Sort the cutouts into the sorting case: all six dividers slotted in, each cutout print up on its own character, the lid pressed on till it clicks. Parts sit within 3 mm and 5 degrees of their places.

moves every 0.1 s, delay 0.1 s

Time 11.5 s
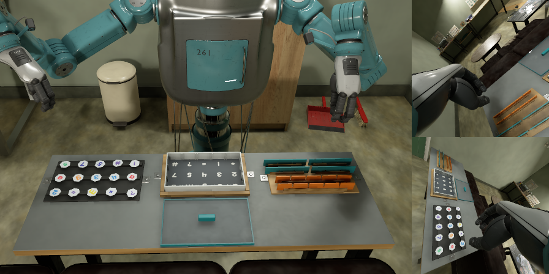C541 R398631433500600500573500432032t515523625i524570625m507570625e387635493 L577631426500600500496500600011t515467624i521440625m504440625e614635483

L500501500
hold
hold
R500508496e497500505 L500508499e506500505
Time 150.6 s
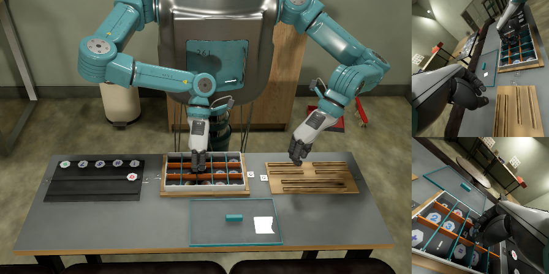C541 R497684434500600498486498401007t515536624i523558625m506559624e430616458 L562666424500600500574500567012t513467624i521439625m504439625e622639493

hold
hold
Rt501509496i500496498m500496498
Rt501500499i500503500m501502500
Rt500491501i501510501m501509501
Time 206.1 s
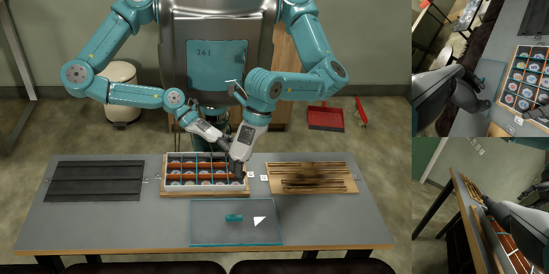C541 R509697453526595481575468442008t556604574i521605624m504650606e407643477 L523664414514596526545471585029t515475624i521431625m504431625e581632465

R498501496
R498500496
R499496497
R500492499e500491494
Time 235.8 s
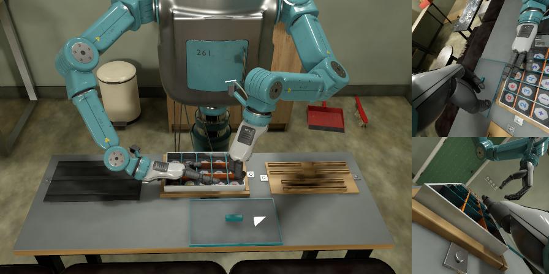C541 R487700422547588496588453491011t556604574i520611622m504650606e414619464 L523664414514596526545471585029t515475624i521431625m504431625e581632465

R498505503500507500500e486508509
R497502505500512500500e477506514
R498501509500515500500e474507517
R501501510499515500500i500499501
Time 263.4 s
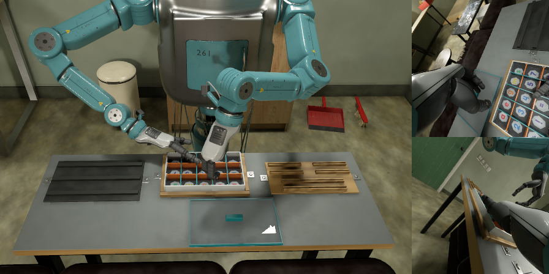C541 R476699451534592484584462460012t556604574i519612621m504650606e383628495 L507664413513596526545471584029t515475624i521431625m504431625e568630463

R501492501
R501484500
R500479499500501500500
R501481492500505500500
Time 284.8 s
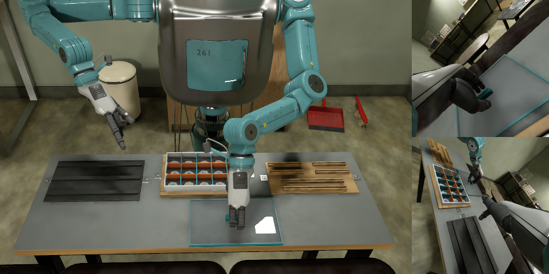C541 R433662444500600500560500420002t556604574i521593626m504650606e372608518 L518690393500600500496500600029t515475624i521431625m504431625e570644469

hold
Ri500499500
Lt500495500i500504500m500505500
Ri500499500
Lt500495500i500504500m500505500
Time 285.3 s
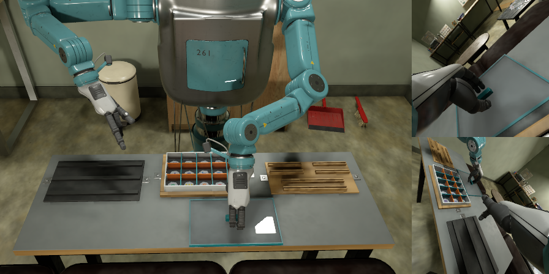C541 R433662444500600500561500420001t556604574i521591626m504650606e372608518 L518690393500600500496500600028t515475624i521432625m504432625e571643469

Ri500499500 Lt500496500i500505500m500505500
Lt500497500m500505500
Ri500499500 Lt500497500i500505500m500505500
Lt500496500i500505500m500505500
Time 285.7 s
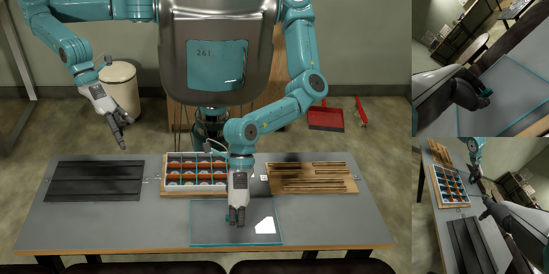C541 R433662444500600500561500420001t556604574i521591626m504650606e372608518 L518690393500600500496500600016t515469624i521438625m504439625e571643469

Ri500499500 Lt500496500i500505500m500505500
Lt500496500i500505500m500503500
Ri500499500 Lt500499500i500502500m500501500
Lt501492497i500504498m500503498
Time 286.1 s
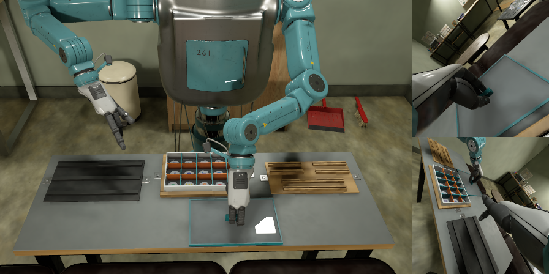C541 R433662444500600500561500420001t556604574i521590626m504650606e372608518 L518690393500600500496500600009t515467625i521442626m504442626e571643469

Ri500499500 Lt501485495i499509496m500505497
Lt502480493i499512495m500507497
Ri500499500
Lt502481493m501507497
Ri500499500
hold
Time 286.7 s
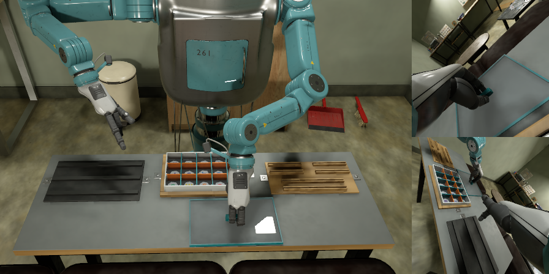C541 R433662444500600500561500420000t556604574i521589626m504650606e372608518 L518690393500600500496500600007t515465624i521443625m504443625e571643469

Ri500499500
hold
Ri500499500 Lt503482493
hold
Ri500499500
hold
Ri500499500 Lt502482494
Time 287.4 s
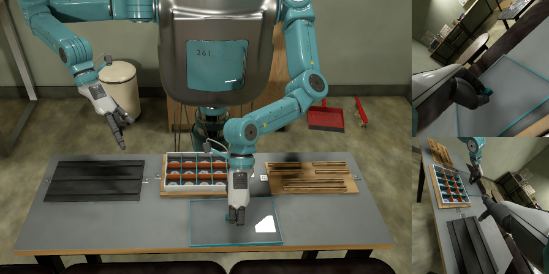C541 R433662444500600500561500420000t556604574i520586626m504650606e372608518 L518690393500600500496500600006t516465624i521443625m504443625e571643469

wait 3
Ri500499500
hold
hold
L500495500
L500488500
L500479500
L499473502
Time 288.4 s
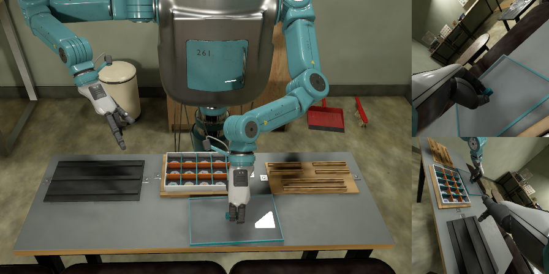C541 R433662444500600500561500420000t556604574i520586626m504650606e372608518 L518687393500600500496500600006t516465624i521443625m504443625e571643468

L494475512
L488481523501500499500
L483491533
L480497538502500499500e498506503
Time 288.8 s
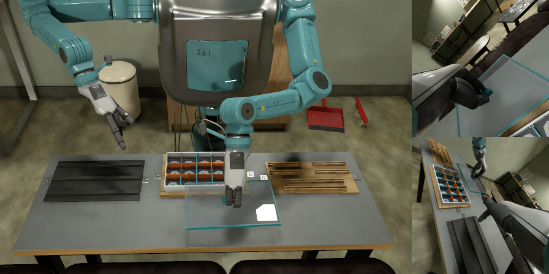C541 R433662444500600500561500420000t556604574i520586626m504650606e372608518 L515678400501600500496500600006t516465624i521443625m504443625e572641468

L479501540e496507504
L479501540
L478502540502500500500
L479501539502500499500
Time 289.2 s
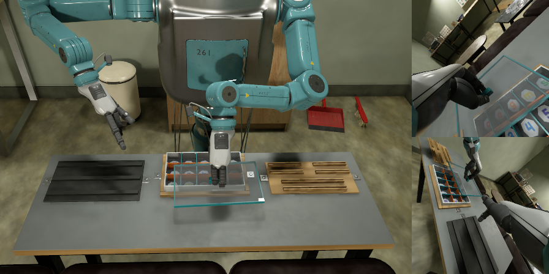C541 R433662444500600500561500420000t556604574i520586626m504650606e372607518 L506678416501600502496499600006t516465624i521443625m504443625e571644469

L481501535
L484501530
L488503522
L493504514501500500500
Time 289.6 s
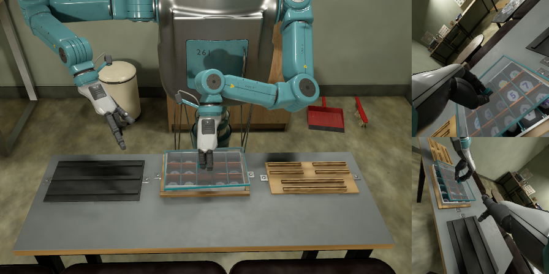C541 R433662444500600500561500420000t556604574i520586626m504651606e372607518 L499678430502600503496497600006t516465624i521443625m504443625e566648472

L496503507
hold
hold
hold
L501502499501502499500
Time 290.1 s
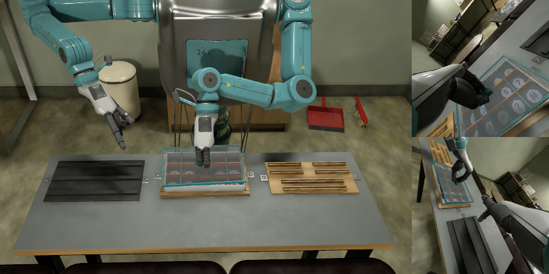C541 R433662444500600500561500420000t556604574i520586626m504651606e372607518 L497679433502600503496497600006t516465624i521443625m504443625e565649473

L501505499501504499500
L501506499e506499499
L500506500500502500500
L500504500
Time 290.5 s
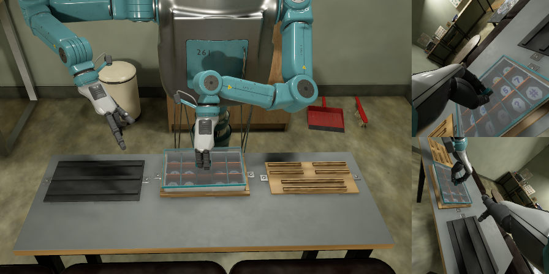C541 R433662444500600500561500420000t556604574i520586626m504651606e372608518 L498681433503600504500496600006t516465624i521443625m504443625e566649472

L500504500
L501503502
L502501504
L503501504
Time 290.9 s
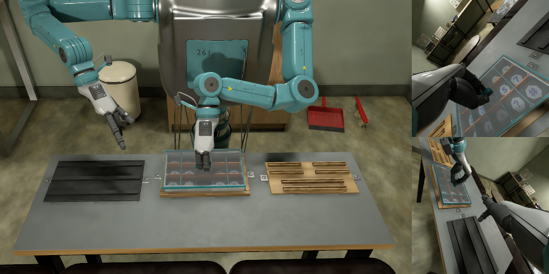C541 R433662444500600500561500420000t556604574i520586626m504651606e372608518 L498683433503600504500496600006t516465624i521443625m504443625e566650473

L504501502
L503502502499500501500
L501502502498500501500
L500502501497500501500
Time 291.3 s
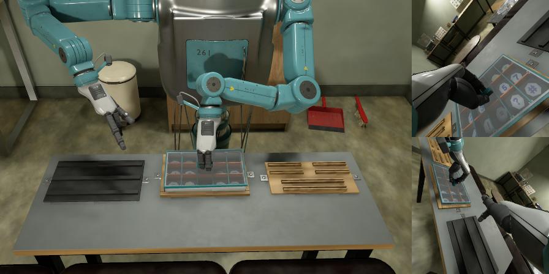C541 R433662444500600500561500420000t556604574i520586626m504651606e372608518 L499683434502600503500497600006t516465624i521443625m504443625e568651473

L500503501497500501500
hold
hold
L500503500
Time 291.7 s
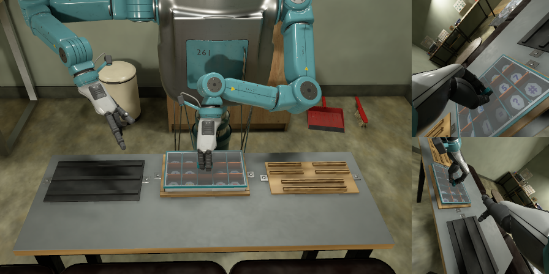C541 R433662444500600500561500420000t556604574i520586626m504651606e372608518 L499684434501600500500500600006t516464624i521443625m504443625e569652474

L500505500
L501507500
L501509500
L501510500501500499500
L501511500
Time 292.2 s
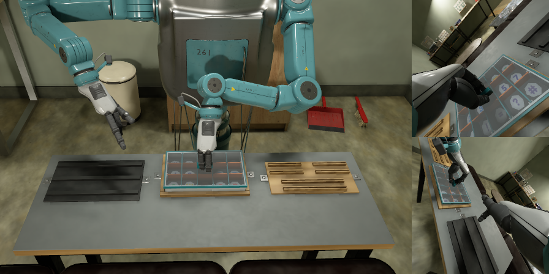C541 R433662444500600500561500420000t556604574i520586626m504651606e372607518 L499684434501600499500501600006t516465624i521443625m504443625e569652474

R500501499
hold
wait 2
L501505500t501491497i500506498m500503499
L501501500t500501500i500501500m500501500
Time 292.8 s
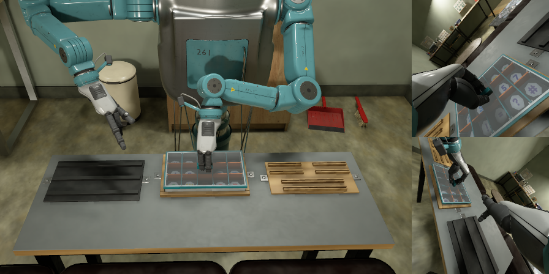C541 R434662444500600500561500420000t556604574i520586626m504651605e372608518 L499685434501600499501501600006t516465624i521443625m504443625e569652474

L500500500500500500500i500499500m500499500
Lt500501500i500498500m500498500
Lt500501500i500498500m500498500
L500499500t500502500i500497500m500497500
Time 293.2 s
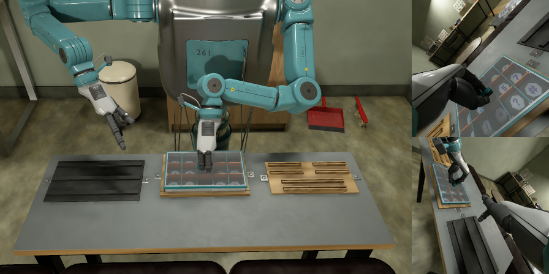C541 R433662444500600500561500420000t556604574i520586626m504651605e372608518 L499684434501600500501500600010t516467624i521441625m504442625e569652474

L500492499t500507500i500492500m500491500
L501483500m500492500
L507474502500502500500
L517471504500504500500t499502500e519482489
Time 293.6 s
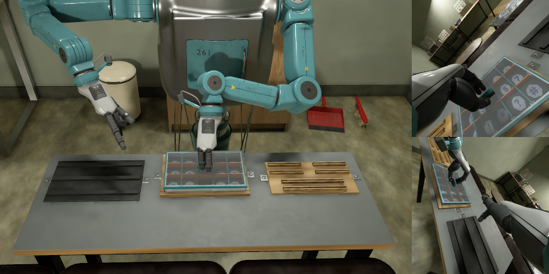C541 R433662444500600500561500420000t556604574i520586626m504651605e372608518 L499681434501600499501501600022t516472624i521435625m504434625e569651473

L533476507500508500500e541479492
L547484510501512500500e557486502
L554488512501514500500e564492514
L556490513501514500500e565492521
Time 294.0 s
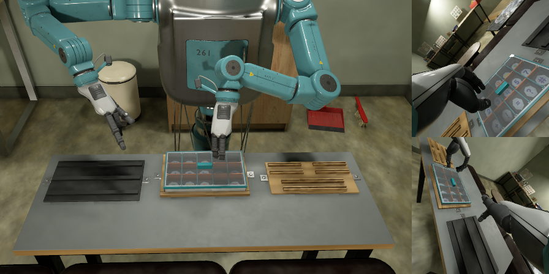C541 R433662444500600500561500420000t556604574i520586626m504651605e372608518 L512671437501600499512501599026t515474624i521433625m504433625e584644471

L556490514501514500500e564489528
L556491514501514500500e562487535
L556491513501514500500e558486542
L555491513501514500500
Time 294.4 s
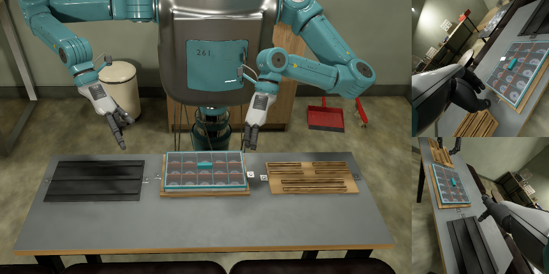C541 R433662444500600500561500420000t556604574i520586626m504651605e372608518 L535667442501600499531500595026t515474624i521433625m504433625e611640483

L551491512501513500500
L545492510501512500500
L536494508500509500500
L527495506500506500500
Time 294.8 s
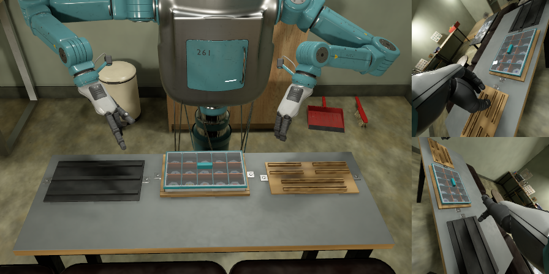C541 R434662444500600500561500420000t556604574i520586626m504651605e372608518 L556663447500600500549500587026t515474624i521433625m504433625e631631502

L515497503
L505499501501501500500
hold
hold
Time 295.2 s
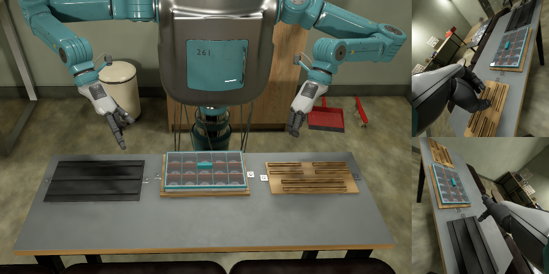C541 R433662444500600500561500420000t556604574i520586626m504651605e372608518 L563662449500600500554500584026t515474624i521433625m504433625e636626510

L500501500500500500500
hold
hold
hold
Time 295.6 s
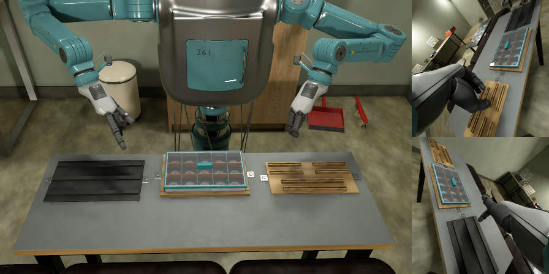C541 R433662444500600500561500420000t556604574i520586626m504651605e372608518 L563662449500600500554500584026t515474624i521433625m504433625e636626510

hold
hold
hold
hold
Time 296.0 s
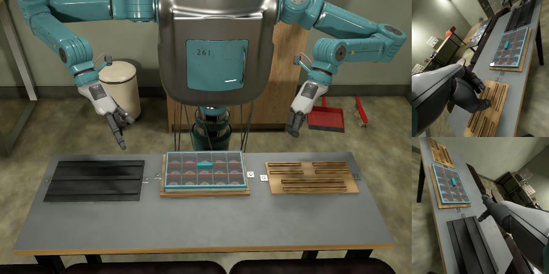C541 R433662444500600500561500420000t556604574i520586626m504651605e372608518 L563662449500600500554500584026t515474624i521433625m504433625e636626510

hold
hold
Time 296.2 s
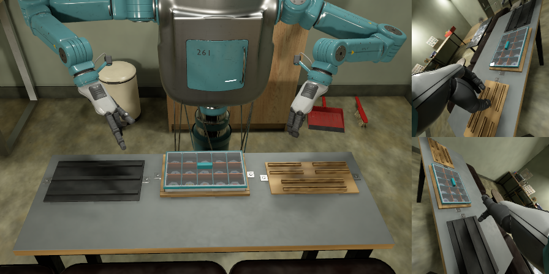C541 R433662444500600500561500420000t556604574i520586626m504651605e372608518 L563662449500600500554500584026t515474624i521433625m504433625e636626510

hold
hold
hold
hold
hold
hold
hold
hold
hold
hold
hold
hold
hold
hold
hold
hold
hold
hold
hold
hold
hold
hold
hold
hold
hold
hold
hold
hold
hold
hold
hold
hold
hold
hold
hold
hold
hold
hold
hold
hold
hold
hold
hold
hold
hold
hold
hold
hold
hold
Rm500501498
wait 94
done
